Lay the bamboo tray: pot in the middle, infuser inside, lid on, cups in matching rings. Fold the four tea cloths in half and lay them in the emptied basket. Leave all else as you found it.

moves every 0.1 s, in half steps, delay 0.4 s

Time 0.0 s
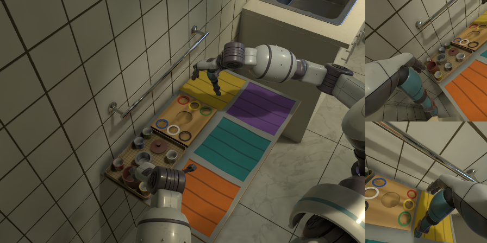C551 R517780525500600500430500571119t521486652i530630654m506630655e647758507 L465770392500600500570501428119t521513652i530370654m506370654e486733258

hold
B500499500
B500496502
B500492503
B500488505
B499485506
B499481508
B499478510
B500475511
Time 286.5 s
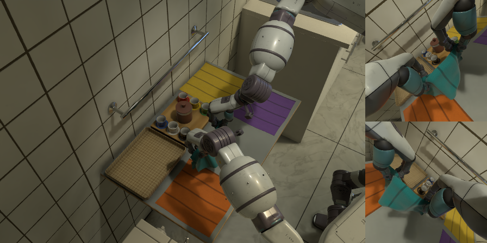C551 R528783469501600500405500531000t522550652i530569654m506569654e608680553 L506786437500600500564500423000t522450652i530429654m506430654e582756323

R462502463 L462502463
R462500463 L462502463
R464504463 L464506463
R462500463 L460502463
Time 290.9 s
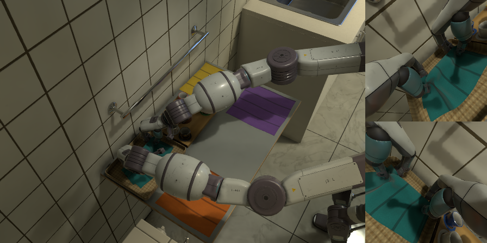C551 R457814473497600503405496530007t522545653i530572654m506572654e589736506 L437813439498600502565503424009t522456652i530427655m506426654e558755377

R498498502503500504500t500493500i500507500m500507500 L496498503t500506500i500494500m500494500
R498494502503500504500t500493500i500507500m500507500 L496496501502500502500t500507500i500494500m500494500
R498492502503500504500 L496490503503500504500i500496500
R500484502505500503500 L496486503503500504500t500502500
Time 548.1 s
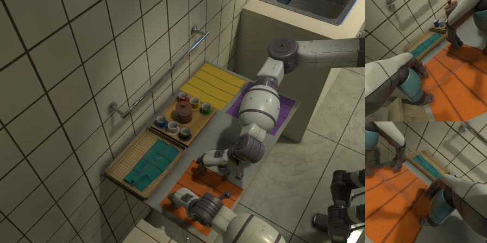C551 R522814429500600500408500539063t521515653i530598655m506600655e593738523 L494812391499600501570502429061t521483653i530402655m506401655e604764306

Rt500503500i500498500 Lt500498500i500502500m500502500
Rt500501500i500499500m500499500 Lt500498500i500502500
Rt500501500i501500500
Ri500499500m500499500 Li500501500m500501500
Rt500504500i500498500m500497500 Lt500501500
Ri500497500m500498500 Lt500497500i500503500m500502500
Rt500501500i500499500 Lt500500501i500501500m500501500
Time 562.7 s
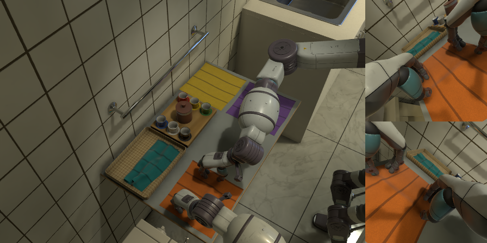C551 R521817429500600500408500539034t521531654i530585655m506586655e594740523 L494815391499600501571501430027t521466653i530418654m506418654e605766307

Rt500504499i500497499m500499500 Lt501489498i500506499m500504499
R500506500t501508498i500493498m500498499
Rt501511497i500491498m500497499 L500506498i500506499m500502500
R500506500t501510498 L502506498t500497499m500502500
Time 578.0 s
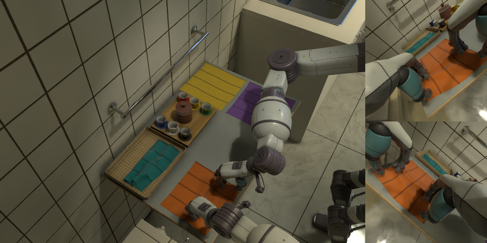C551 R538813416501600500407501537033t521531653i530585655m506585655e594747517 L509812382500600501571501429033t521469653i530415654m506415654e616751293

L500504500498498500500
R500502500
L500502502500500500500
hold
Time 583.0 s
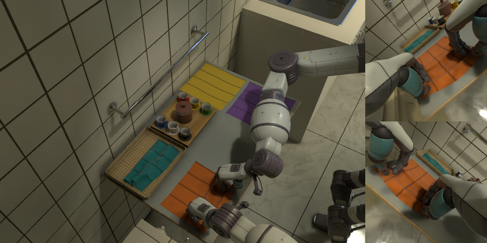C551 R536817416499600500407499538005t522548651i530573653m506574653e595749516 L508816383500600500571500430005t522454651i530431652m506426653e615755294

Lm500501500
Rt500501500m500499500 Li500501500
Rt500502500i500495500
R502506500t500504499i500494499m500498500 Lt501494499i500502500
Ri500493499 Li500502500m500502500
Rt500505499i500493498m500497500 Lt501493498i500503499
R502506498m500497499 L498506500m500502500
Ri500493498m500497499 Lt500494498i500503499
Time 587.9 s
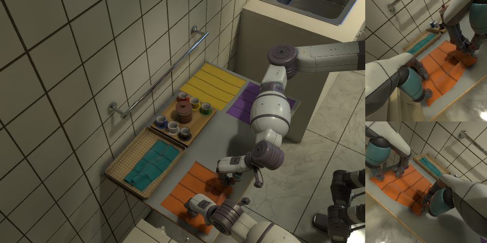C551 R535808418500600500407500536000t521551653i530565655m506563654e594743519 L508811384499600502571502430039t521472653i530412655m505412655e615753294

L500508500
Rt500502499 L500508500
L500506500
hold
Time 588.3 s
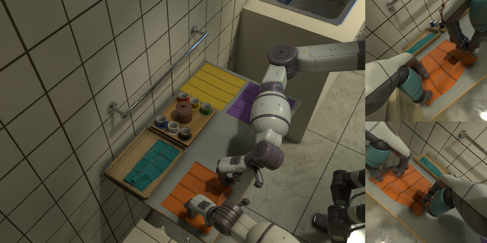C551 R535808418500600500407500536000t521551653i530565655m506563654e594743519 L508812384499600502571502430043t521474653i530410655m505410654e615754294

hold
hold
R500500498t501502500i500499500m500501500
R499500496t501500500i500501500m500502500
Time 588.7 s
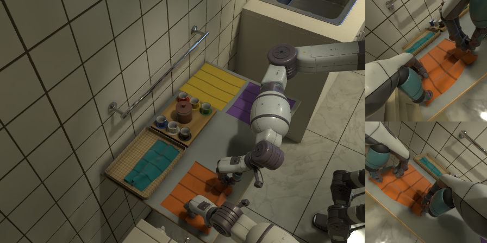C551 R535808418500600500407500536000t521550652i530565655m506563654e594743519 L508814384499600502571502430043t521474653i530410655m505410654e615755294

R497500496t500494500i500506500m500507500
R497500496t500497501i500503500m500504501 L500502500
R499498496t500495501i500505500m500506501 L502502500
R499498496i500502500m500503500
R497500496t501495500i500505500m500506500
R497500496500502500500t501500500i500501500m500501500
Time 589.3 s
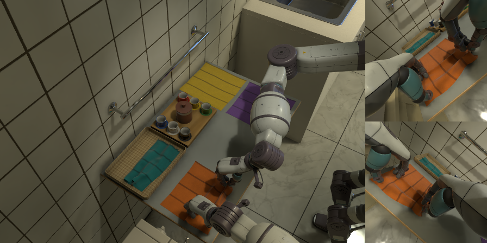C551 R535808417500600500407500536000t521548653i530568655m506567654e593743518 L508814384499600502571502430043t521474653i530410655m505410654e615755294

R499500496t500497500i500503500m500503500
R499500496t500499500i500501500m500501500 L500502500
R499500496t500495500i500504500m500504500 L500502500498500498500
R499500496t500499500i500501500m500501500
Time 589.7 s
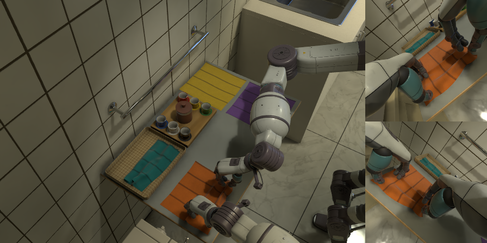C551 R535808416500600500407500537009t521543653i530573655m506573655e593743517 L508814384499600502571502430043t521474653i530410655m505410654e615755294

R497504496t500496500i500503500m500503500 L500500500
R500508498t500499500i500501500m500501500 L502500500
R500514500t500496500i500504500m500504500
R500518500t500493500i500507500m500507500 L500500500500502500500
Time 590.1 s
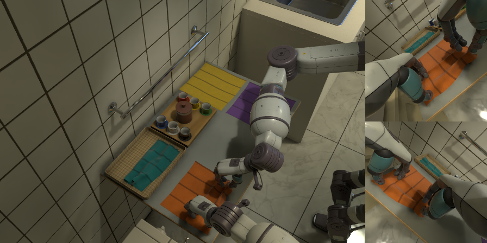C551 R534808416500600500407500537012t521542653i530574655m506575655e593743516 L508814384499600501571501430043t521474653i530410655m505410654e615755294

R500522500t500490500i500510500m500510500
R500522500t500489500i500511500m500511500 L500502500
R500522500
R500520500
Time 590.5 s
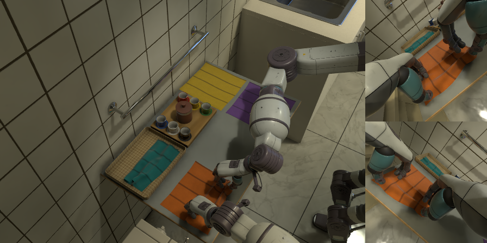C551 R534810415500600500407500537020t521538653i530578655m506578655e593744516 L509814384499600501571501430043t521474653i530410655m505410654e615755294

R500516500 L502500500
R500512500
R500508500
hold
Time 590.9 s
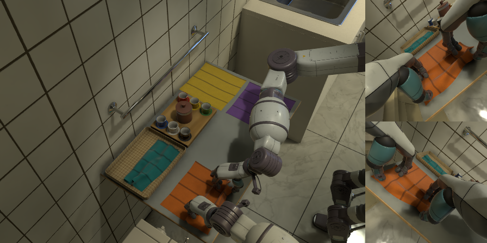C551 R534815415500600500407500537043t521527653i530590655m506590655e594746515 L509814384500600500571501429043t521474653i530410655m505410654e615755294

hold
hold
Rt500503500i499496500m500496500
Rt501507499i499497499m500498499 L500502500
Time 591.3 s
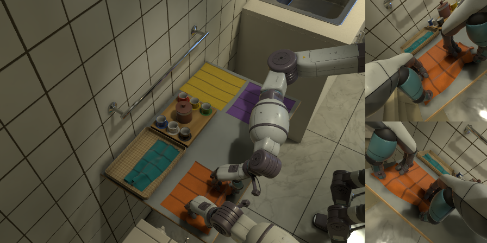C551 R534817415500600500407500537044t521526653i530590655m506591655e594747515 L509814384499600500571501429043t521474653i530410655m505410654e615755294

Rt501512498i500494499m500497499 L500504500
Ri500495499m500498499 L500504500
Rt499498501i500501501m500500501
Rt499498501i500500501m500497501 L500502500
Rt499500501i500498501m500496501 L500504500
Ri500494500m500494500
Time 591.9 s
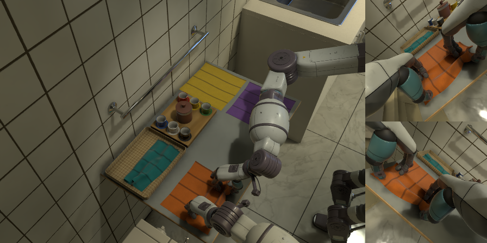C551 R534817415500600500407500537034t522532653i530586654m506588654e594747515 L509815384500600500571501429043t521474653i530410655m505410654e615755294

Rt500504500i500494500m500495500 L500504500
Rt500504500i500494500m500494500
Ri500495500m500495500
Rt500504500i500494500m500494500
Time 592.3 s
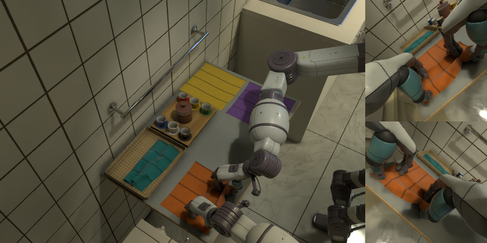C551 R534817415500600500407500537031t521534653i530585655m506585655e594747515 L509815384500600501571501429043t521474653i530410655m505410654e615755294

Rt500504500m500495500
Rt500504500
Rt500504499i500496499m500498499
Rt501508498i500493498m500496499 Lm501500500
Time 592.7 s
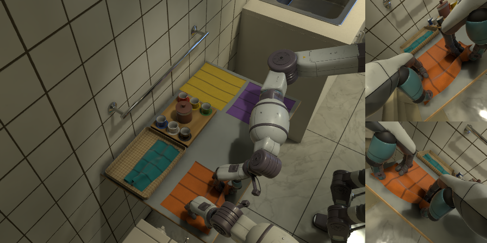C551 R534817415500600500407500537019t521538653i530577655m506578655e594747515 L509816384500600500571501429043t521474653i530411655m505410654e615755294

Rt501512496i500491497m500495498 Lt501500501
hold
Ri500495499
hold
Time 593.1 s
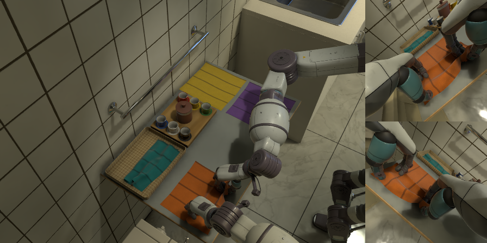C551 R534817415500600500407500537010t521543653i530573655m506573655e594747515 L509816384500600500571501429043t521474653i530411655m505410654e615755294

Ri500495498 Lt501501500m499500500
Rt501507498i500494498m500497499
hold
hold
Rt500508498i499494498 Lt501501500
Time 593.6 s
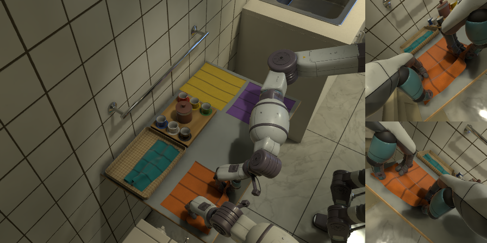C551 R534817415500600500407500537000t522548651i530568654m506570653e594747515 L509815384500600500571500429042t521473654i530411655m506410654e615755294

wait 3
Rt501508497m501497499 L500506500t501501500
L500508500
hold
Lt501501500
hold
Lm501500500
Ri500493498
hold
Li500499500
Lm500499500
Li500501500
Lt500496500i500503500m500501500
L498508502t501492499i500506499m500503499
Lt501489498i500507498m500504499
Li500506499
L496506503
Lt501491499i500502500m500502500
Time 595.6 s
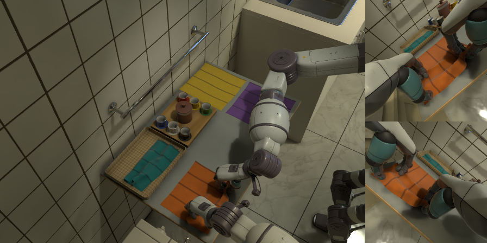C551 R534817415500600500407500537000t522548652i530567654m506569653e594747515 L509816384500600500571500429043t521474653i530411655m506410654e615755295

L497506505i500502500
L496506503t500493499m500502500
L496506503i500502500m500502500
L494506503t501492499i500502500m500502500
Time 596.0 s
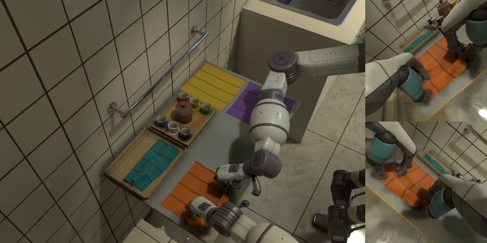C551 R534817415500600500407500537000t522548652i530567654m506569653e594747515 L509816384500600500571500429031t522468652i530418653m506414653e615756295

Li500502500m500502500
L496508503t501493499i500502500m499502500
Li500502500m499502500
L496508503t500493499i500502500m500502500
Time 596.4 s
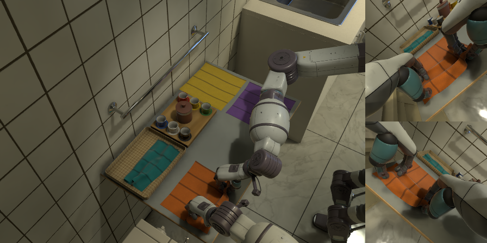C551 R534817415500600500407500537000t522548652i530567654m506569653e594747515 L508816385500600500571500429027t522466652i530420653m506416653e615756295

Lt501492499i500502500m500502500
L496508503m500502500
L497508505t501491498i500502499m500502500
Lm500503500
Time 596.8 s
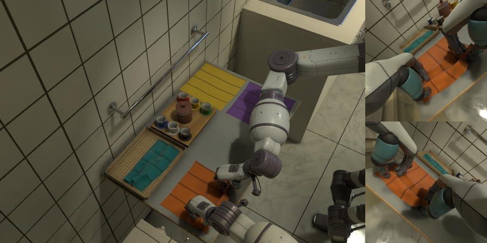C551 R534817415500600500407500537000t522548652i530567654m506569653e594747515 L508816385500600500571500429023t522464652i530423653m506419653e614757296

L496508503i500502500
L496506503
Lt500496499
L500506500t500496500i500501500m500501500
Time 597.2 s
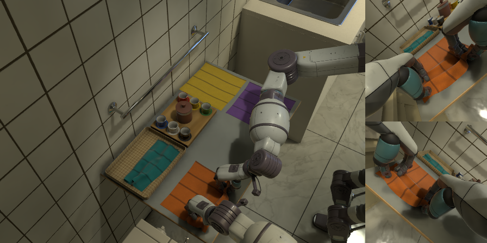C551 R534817415500600500407500537000t522548652i530567654m506569653e594747515 L508816385500600500571500429017t522461652i530425653m506421653e614757296

L500506500i500501500
Lm500501500
Lt500497499i500502499m500502500
Lt500497499i500502500
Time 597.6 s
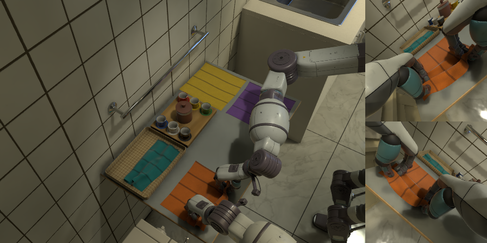C551 R534817415500600500407500537000t522548652i530567654m506568653e594747515 L507816386499600500571501429010t522456651i529427653m506423653e614758296

Lt500495499i500503500m500503500
L498506500t500494499i500503500
L498506500i500503499m500503500
L498506500t500495499i500503499m500504500
L498506500i500504499
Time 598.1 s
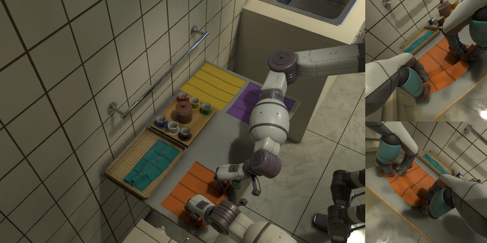C551 R534817415500600500407500537000t522548652i530567654m506568653e594747515 L507816386499600500571501429006t522453651i529429653m506424653e614758296

hold
Lt500494498m500503499
Li500505498m500503499
hold
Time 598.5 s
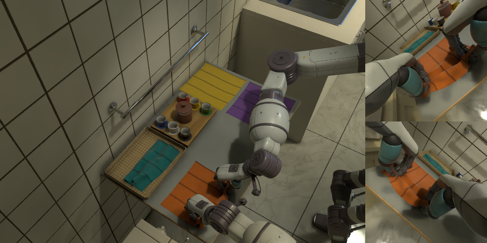C551 R534817415500600500407500537000t522548652i530567654m506568653e594747515 L507816386499600501571501429001t522450651i529431653m506427653e614758297

hold
L500506500
R500496500 L500502500i500505499
R498490502 L500496500
R497482505 L500484500
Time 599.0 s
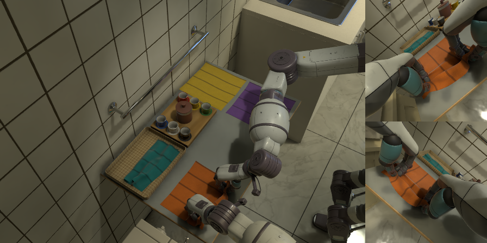C551 R534817415500600500407500537000t522548652i530567654m506568653e594747515 L507816386499600501571501429000t522450651i530431653m506429653e613758297

R497472509 L500470500
R498464510500498502500 L498460502500498500500m500501500
R498460510e498484514 L496456503
R494460511e500486512 L495458505
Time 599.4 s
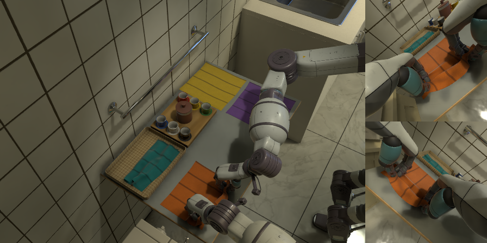C551 R534815415500600500407500537000t522548652i530567654m506568653e594747515 L507815386499600501571501429000t522450651i530431653m506430653e613758297

R488462514500500502500 L493460505502500502500t501494499
R486462516 L489462506m500501500
R486464516502498502500 L487464508502500502500i500505498m500502500
R482464517502498502500 L485464510t501494498i500506498
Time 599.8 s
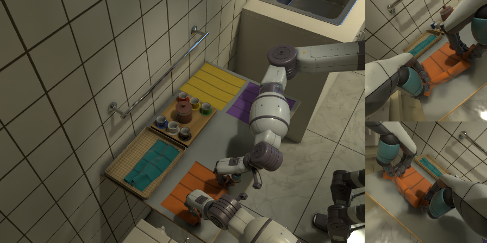C551 R534807417499600500407499536000t522548652i530567654m506568653e593743518 L506807387499600501571501430000t522450651i530431653m506430653e612755296

R482466517501498504500 L485464510502500502500i499507498
R483464519 L483466511t500494498i499507498m500502499
R481466519502500502500 L481466511502500502500
R479466519502500502500 L480466513t501493498
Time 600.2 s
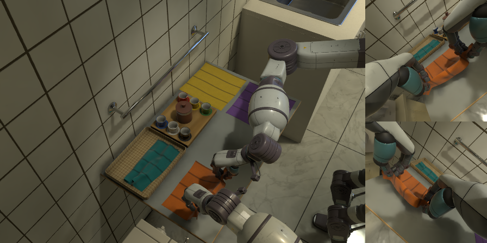C551 R530799421497600501407497536000t522548652i530567654m506568653e593738521 L504798389498600502571503430000t522449651i530430654m506430653e610754297

R478466517501498504500 L478468513503502504500
R481468519 L478466513
R481468519502500502500 L478466513502502502500m501502500
R479466519503500504500e499484510 L478466513502502502500i500508498
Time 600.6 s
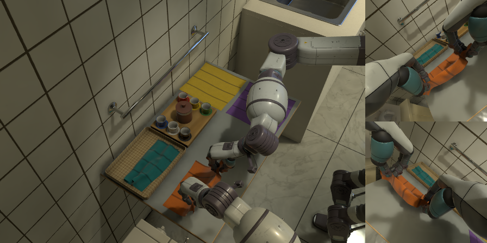C551 R526792424495600502406495535000t522548652i530567654m506568653e592733523 L501791391497600504571505430000t522450651i530431654m505431653e607754299

R478468517 L476468514503502504500
R479470519500500502500 L476468514i500508497m500502499
R477466520501500504500 L476466514501500504500t500491497i499508497m500502499
R477468522 L476468516
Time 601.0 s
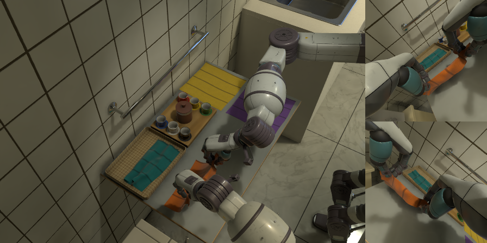C551 R522785428493600502406493534000t522548652i530567654m506568653e592728526 L497785394496600505570507429000t522450652i530430654m506431653e603755303

R477468520502500502500 L474468514502502502500
R477468520502500502500 L474468514502502502500
R476468518 L474470514m500502499
R477470520501500504500 L474470514500500502500
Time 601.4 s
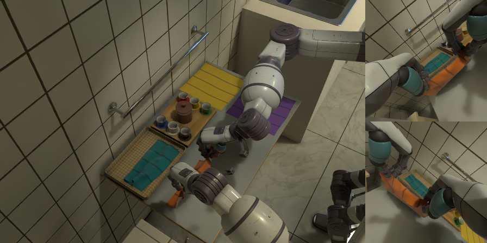C551 R516777431490599503407490534000t522548652i530567654m506568653e592725528 L491777398493600507570510429000t522450652i530431654m506432653e598757307

R477470522 L472468516503502504500
R475472522 L470470517
R471474523502500502500 L468474519
R469482525 L466482519500500502500
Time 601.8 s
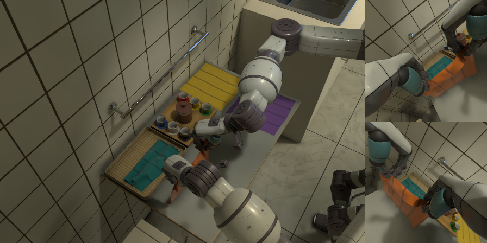C551 R511770435489599504407489534000t522548652i530568654m506568653e592720529 L486770402493599508569511428000t522450652i530431654m506432653e592757312

R469490525 L466488519
R471494523e503504506 L470494519
R477496520 L474496514
R484498517 L481498511
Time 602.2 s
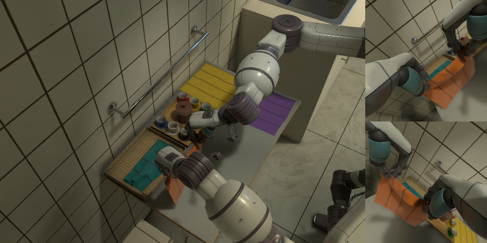C551 R505764439487599505407487534000t522548652i530568654m506568653e592716530 L480764406492599510568513428000t522450652i530431654m506432653e586757319

R490498512 L487498506
R495500507
L496500499
hold
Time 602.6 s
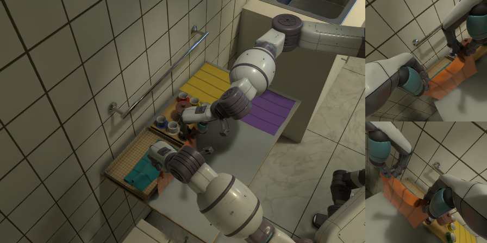C551 R499763443488599505407487534000t522548652i530568654m506568653e592716530 L474762410492599510568513428000t522450652i530431654m506432653e581757325

hold
hold
hold
hold
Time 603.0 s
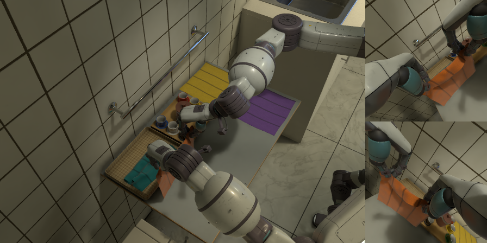C551 R498763444487599505407486534000t522548652i530568654m506568653e592716531 L473762410491599510568513428000t522450652i530431654m506432653e579757327

hold
hold
hold
hold
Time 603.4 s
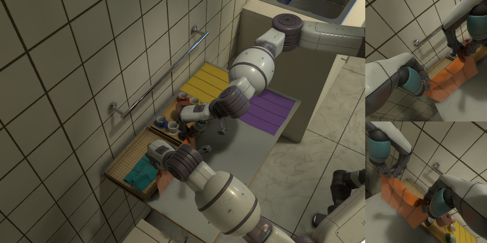C551 R498763444487599505407486534000t522548652i530568654m506568653e592716531 L473762410491599510568513428000t522450652i530431654m506432653e579757327

hold
hold
hold
hold
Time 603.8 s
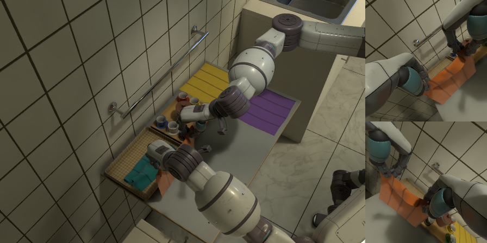C551 R498763444487599505407486534000t522548652i530568654m506568653e592716531 L473762410491599510568513428000t522450652i530431654m506432653e579757327

hold
hold
hold
hold
